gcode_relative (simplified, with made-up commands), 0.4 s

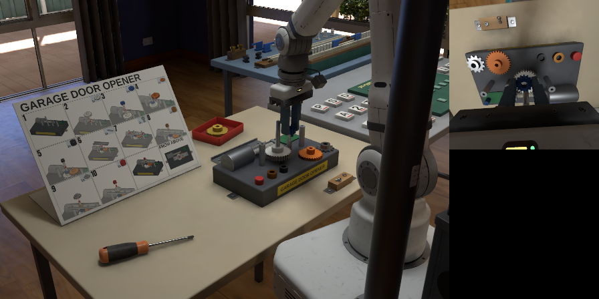R 436 -32 149, 1 0 -100, -25 97 -1, 27. Base. Camera -491 636 645, 80 -41 -44, -47 -88 -3

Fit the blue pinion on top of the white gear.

G91 G1 X32.2 Y9.8 Z22.9 A0.0 B0.0 C0.0 S18.0
